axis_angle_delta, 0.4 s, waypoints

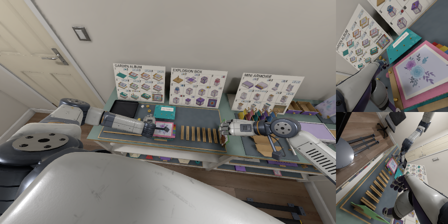R 469 -189 222, 35 7 -93, -25 97 -2, 60, tips 15 9 125, 21 84 125, 4 84 125, -12 85 122, -27 87 109. L 421 269 48, -4 15 -99, -94 -35 -2, 96, tips 15 29 113, 21 -122 113, 4 -123 114, -13 -123 111, -29 -118 91. Base. Head 21 55. Camera 118 26 771, 54 20 -82, 36 -93 0

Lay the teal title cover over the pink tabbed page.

right position: 0.0 0.0 0.0; gripper: 5.9; thumb: 0.0 0.0 0.0; index: 0.0 0.0 0.0; middle: 0.0 0.0 0.0; ring: 0.0 0.0 0.0; little: 0.0 0.0 0.0
left position: 5.0 -1.0 3.9; rotation: -0.86 -0.09 -0.51 3.5; thumb: 0.1 0.2 -0.2; index: 0.0 -0.3 -0.2; middle: 0.0 -0.3 -0.2; ring: 0.0 -0.3 -0.2; little: -0.1 -0.3 -0.3
head: -0.1 0.0
